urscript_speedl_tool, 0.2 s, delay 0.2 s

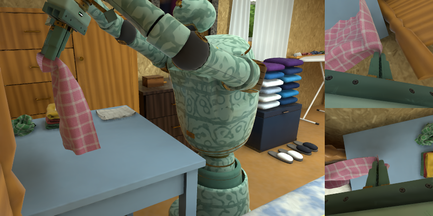R -342 46 724, -40 89 -23, -51 0 86, 2. L -245 44 548, -40 88 -25, -9 -30 -95, 3. Base. Camera 1204, 0 30 95, 100 1 0

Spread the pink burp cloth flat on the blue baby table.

speedl(in_tool([0.002, 0.006, 0.000, 0.00, 0.00, 0.00]), a=5) # right
rq_move(251) # right
speedl(in_tool([0.005, 0.005, -0.001, 0.01, 0.01, 0.67]), a=5) # left
rq_move(244) # left
set_base([0.000, 0.000, 0.00])
